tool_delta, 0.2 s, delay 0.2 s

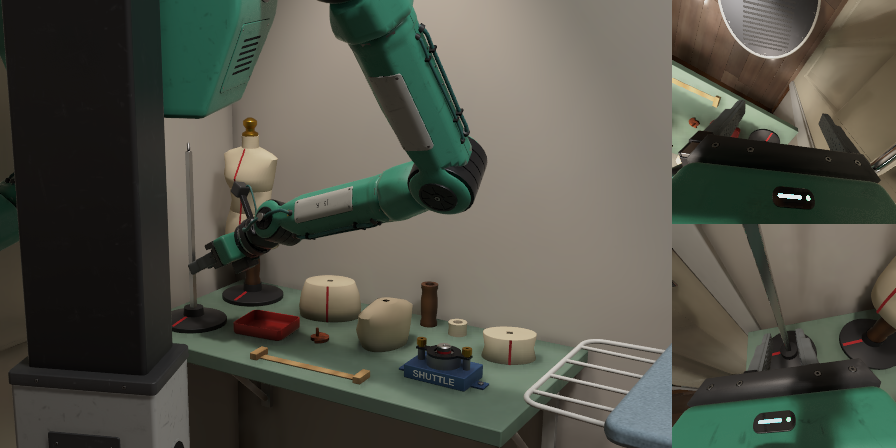R -242 542 1788, -72 51 48, 56 0 83, 34. L -340 461 1568, 0 100 0, -99 0 17, 110. Base. Camera 659, 0 25 97, 100 -1 0

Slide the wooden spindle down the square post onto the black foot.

R478540429492512515527 L501499500500500500500 B500500500
